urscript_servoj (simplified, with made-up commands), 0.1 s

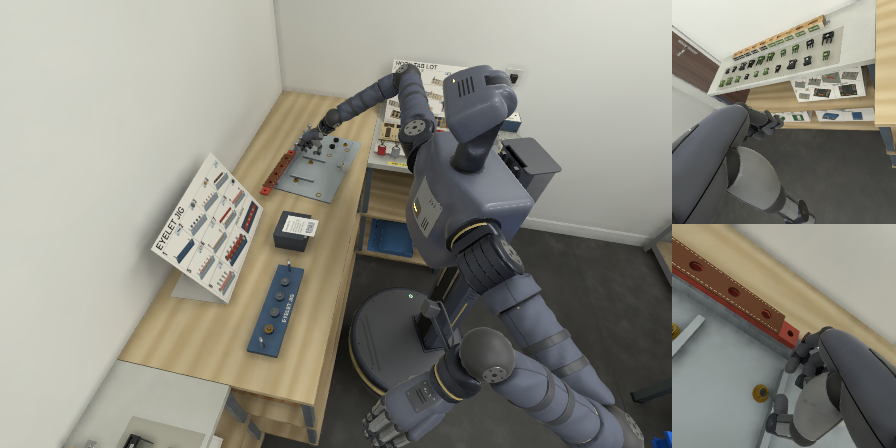R joints 63 105 -98 98 60 -24 50, 353 -651 56, 0 0 -100, 85 -53 0, 14, tips 17 26 107, 17 68 108, 6 43 74, -10 40 66, -22 40 60. L joints 127 111 -91 136 -98 94 -144, 327 442 316, 0 0 -100, -97 -26 0, 96, tips 15 12 123, 21 -106 124, 4 -106 125, -13 -107 122, -28 -104 102. Torso joints 697. Base. Camera 475 560 990, -13 -64 -76, -98 17 2
right: servoj([1.0973, 1.8406, -1.7068, 1.7053, 1.0385, -0.4264, 0.8701])
right: rq_move(217)
right: set_thumb([0.017, 0.026, 0.107])
right: set_index([0.017, 0.068, 0.108])
right: set_middle([0.006, 0.043, 0.074])
right: set_ring([-0.010, 0.040, 0.066])
right: set_little([-0.022, 0.040, 0.060])
left: servoj([2.2217, 1.9387, -1.5806, 2.3671, -1.7099, 1.6492, -2.5110])
left: rq_move(0)
left: set_thumb([0.015, 0.012, 0.123])
left: set_index([0.021, -0.106, 0.124])
left: set_middle([0.004, -0.106, 0.125])
left: set_ring([-0.013, -0.107, 0.122])
left: set_little([-0.028, -0.104, 0.102])
set_torso([0.697])
set_base([0.000, 0.000, 0.0000])

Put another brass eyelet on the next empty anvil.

right: servoj([1.1001, 1.8242, -1.7342, 1.6940, 0.9975, -0.4090, 0.9139])
right: set_ring([-0.010, 0.040, 0.065])
right: set_little([-0.021, 0.039, 0.059])
left: servoj([2.2213, 1.9363, -1.5810, 2.3669, -1.7105, 1.6493, -2.5091])
set_base([0.000, 0.000, -0.0001])
